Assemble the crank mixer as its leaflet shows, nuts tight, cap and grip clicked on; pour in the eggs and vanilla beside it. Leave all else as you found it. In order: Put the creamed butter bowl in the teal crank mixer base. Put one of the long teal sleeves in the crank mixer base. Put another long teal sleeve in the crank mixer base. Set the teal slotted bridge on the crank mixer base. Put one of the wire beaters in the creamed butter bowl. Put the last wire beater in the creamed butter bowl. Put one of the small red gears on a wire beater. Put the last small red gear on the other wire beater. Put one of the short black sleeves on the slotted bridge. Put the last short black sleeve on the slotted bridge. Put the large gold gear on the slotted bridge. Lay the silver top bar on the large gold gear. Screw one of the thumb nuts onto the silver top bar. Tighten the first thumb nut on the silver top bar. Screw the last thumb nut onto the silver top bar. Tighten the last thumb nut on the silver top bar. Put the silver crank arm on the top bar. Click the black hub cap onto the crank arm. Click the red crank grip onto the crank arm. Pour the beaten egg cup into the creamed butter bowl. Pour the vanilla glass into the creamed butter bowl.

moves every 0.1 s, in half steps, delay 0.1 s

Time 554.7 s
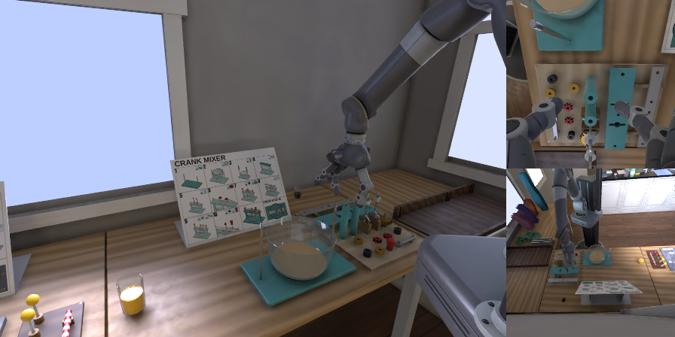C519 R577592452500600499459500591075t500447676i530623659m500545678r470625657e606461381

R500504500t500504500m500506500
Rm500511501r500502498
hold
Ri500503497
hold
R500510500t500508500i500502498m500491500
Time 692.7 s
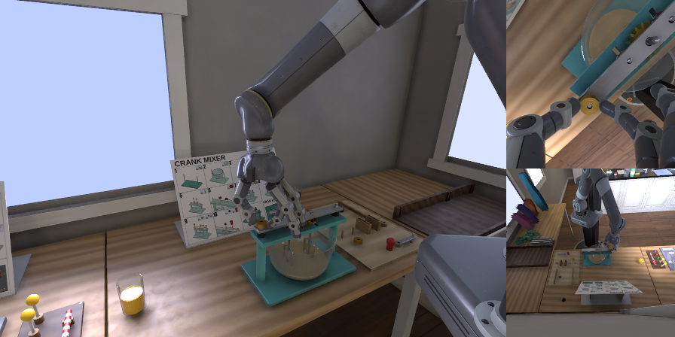C519 R504585399505600498595495469028t500472676i530594676m500524678r470594676e569462353

R500500500500402500500
R500500500500402500500i500514493r500514493
R502500500500402500500i500521488r500521488
R502500500500402500500i500519488r500519488
R500500500500402500500i500513491r500513491
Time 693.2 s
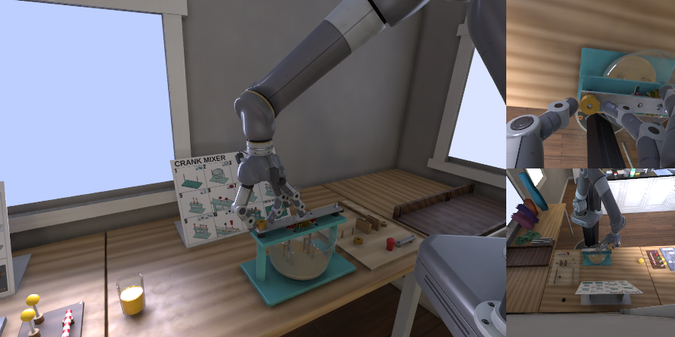C519 R504585399504600503580495560035t500469676i530608669m500527678r470608669e573461357

R500500500500404500500i500509493r500509493
R500500500500404500500i500506495
R502498500500404500500i500504497
R502500500500404500500
R500500500500402500500r500501499
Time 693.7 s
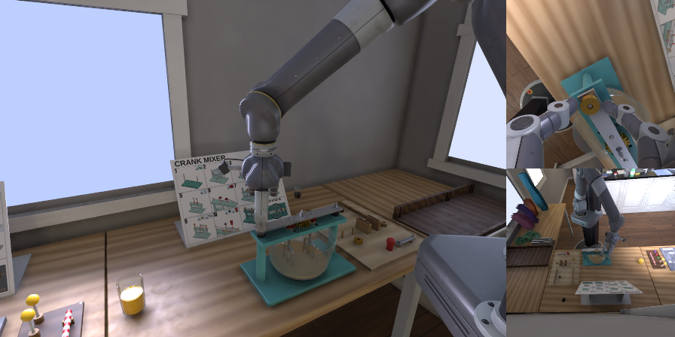C519 R504585400500600506497494600035t500469676i530624657m500528678r470624658e578460361

R500500500500402498500
R500500500500402498500
R502500500498404500500
R502500500498404500500
R502500502500402500500
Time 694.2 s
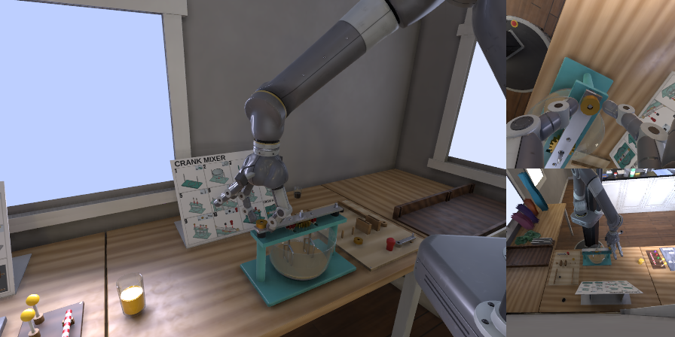C519 R504585399496600503417494555035t500469676i530625657m500528678r470624657e582460366

R500500500500402500500
R500498500500404500500
R500500502500404500500
R500500502500404500500
R500500500500402500500
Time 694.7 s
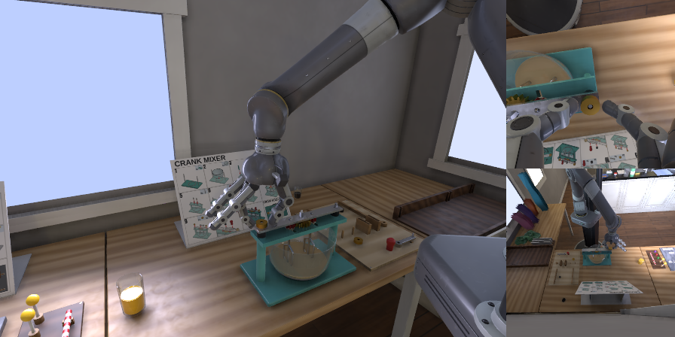C519 R504585399495600499407495463035t500469676i530625657m500528678r470625657e586462374

R500500500500402498500
R500500500500402498500
R500500500498404500500
R500500500498404500500
R500500500500404500500
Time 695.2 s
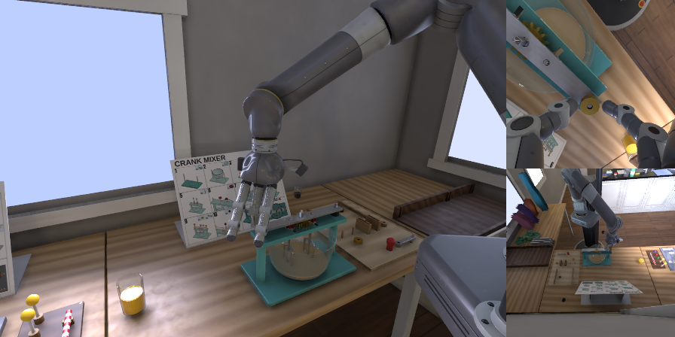C519 R504585399499600494486494401035t500469676i530625657m500528678r470625657e589468385

R500500500500402500500
R500500500500402500500
R500500500500404500500
R500500500500410500500
R500500500502446500500
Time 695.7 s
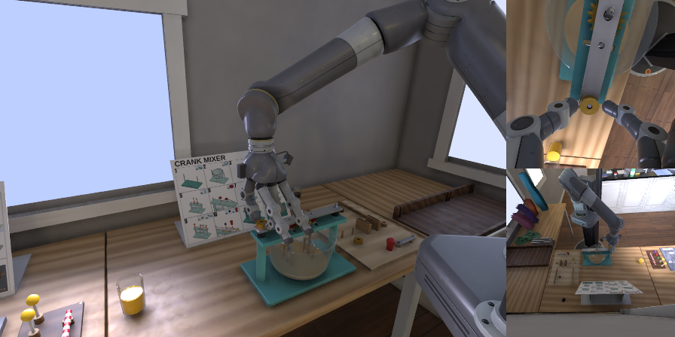C519 R504585399503600495566494425035t500469676i530625657m500528678r470625657e589471390

hold
R500500498500498500500
hold
hold
R500500500500502500500t500505500m500496500
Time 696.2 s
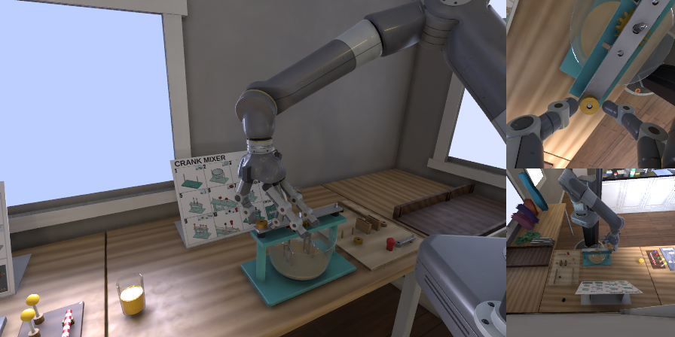C519 R504585399504600497582495444035t500469676i530625657m500528678r470625657e589472392

R500500500500504500500m500495500
R500500500500510500500t500506500
R500500500500520500500t500506500m500495500
R502500500500550500500t500500499m500495500
R502500500500584500500t500503499m500496499
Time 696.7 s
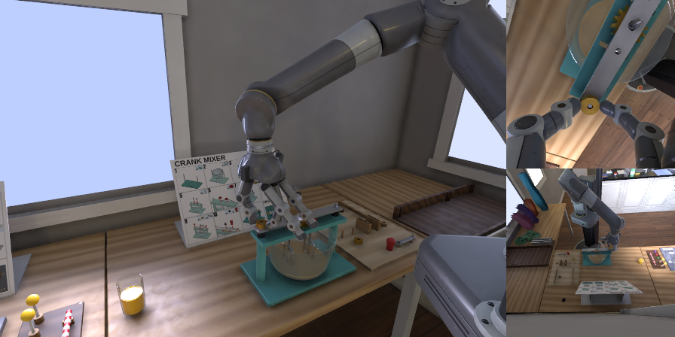C519 R504585399504600496574495433025t500474677i530625657m500523678r470625657e589471390

R502500500500598500500t500509497i500497503m500489496r500495504
R502500500500598500500t500514495i500493506m500482493r500493506
R502498500500598500500t500515495i500491508m500481492r500492506
R502498500500600500500t500515495i500492506m500480492r500492506
R502498498500600500500i500492506r500492506
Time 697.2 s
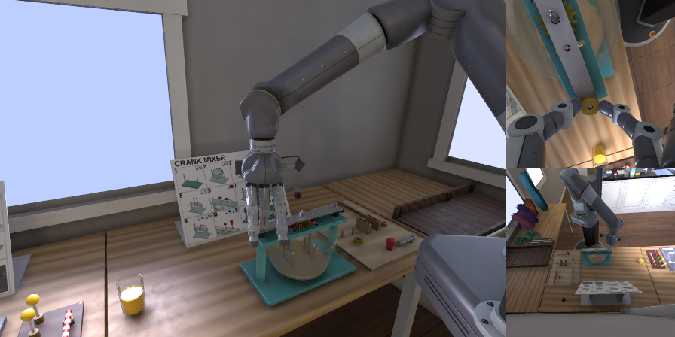C519 R504586399500600494498494400023t500475676i530619662m500521678r470618662e588468385

R502498498500600500500i500494505r500492505
R502498498500598500500r500492505
R502498498500598500500i500499500r500492505
R500498498500598500500i500498501r500492505
R502498498500598500500i500495503r500492505
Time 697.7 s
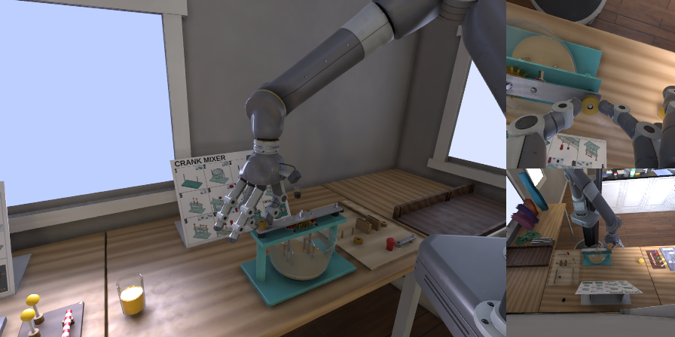C519 R504586400496600497416495445022t500476676i530608670m500521678r470606670e587463377

R502498498500596500500i500494503r500492504
R500498498500594500500
R500498500502594500500i500496502
R500498500502594500500i500495502r500498501
R500498498500594502500
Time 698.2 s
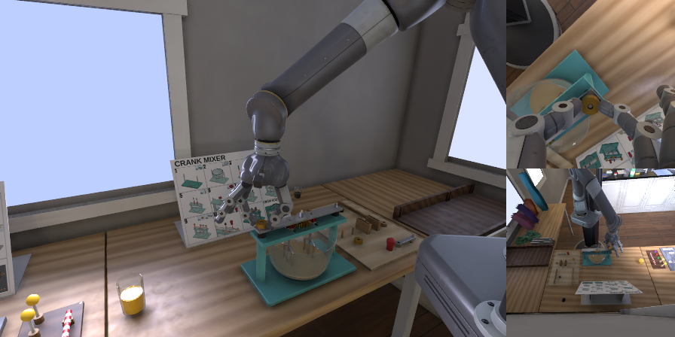C519 R504586400495600502407495536022t500476676i530601673m500521678r470596676e583460368

R500498500500594502500i500496502
R500498500500596500500i500497501
R500498500500598500500
R500498500500598500500
R500498500500600500500
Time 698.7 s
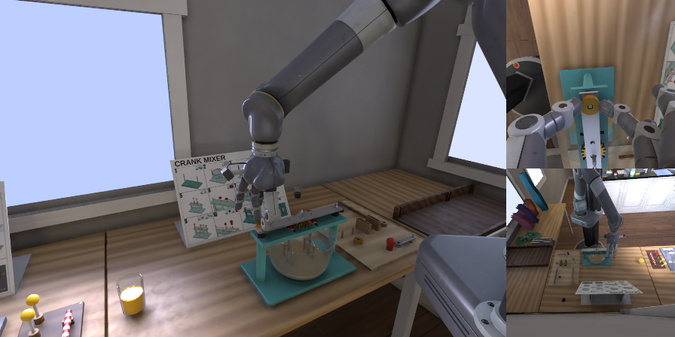C519 R504586400499600505474495596022t500476676i530595676m500521678r470595676e579460362

R500498500500600500500
R500498500500598500500
R500498500500598500500
R502498500502600500500
R502498500502600500500
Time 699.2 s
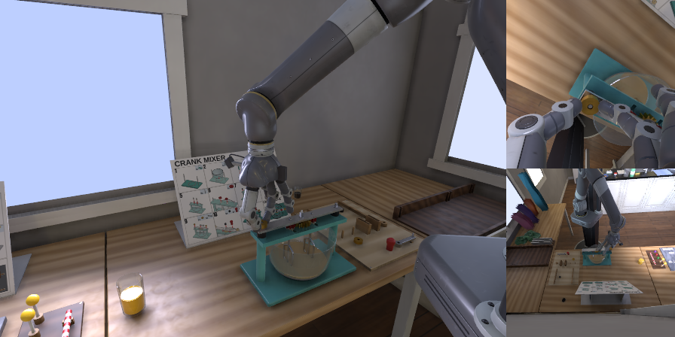C519 R504586399503600504565495576022t500476676i530595676m500521678r470595676e574461358

R502498500500598500500
R502496500500598500500
R502498500500598500500
R502498500500598500500
R502496500500598500500
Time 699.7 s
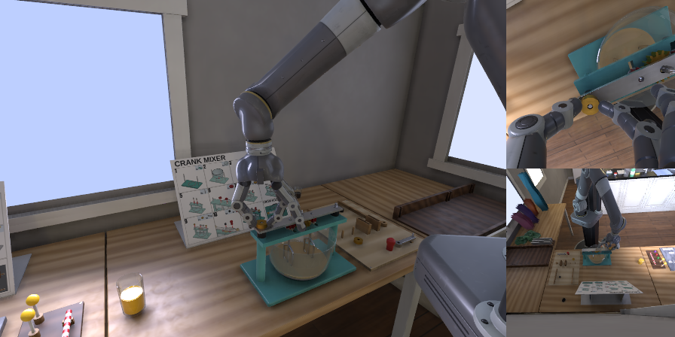C519 R504586399505600500599495489022t500475676i530595676m500521678r470595676e569462354

R502498500500568500500
R502498500500526500500
hold
hold
Rt500509497m500487495
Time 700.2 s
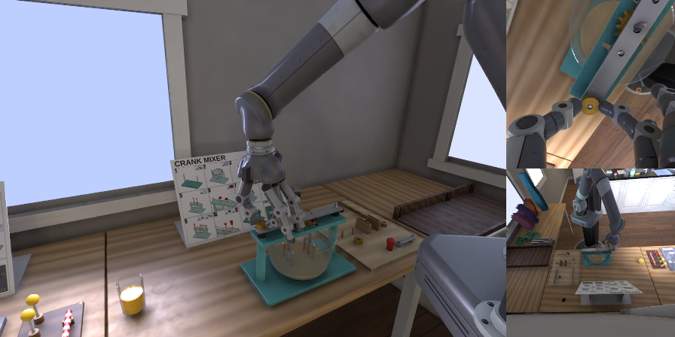C519 R504586400504600497582495442022t500475676i530595676m500521678r470595676e568463352

R502496500500494500500t500502499m500497499
R502496500500480500500t500499500m500501500
R502498500500464500500t500498500m500502500
R500498498500436500500t500497500m500504500
R500500498500408500500t500496500m500504500
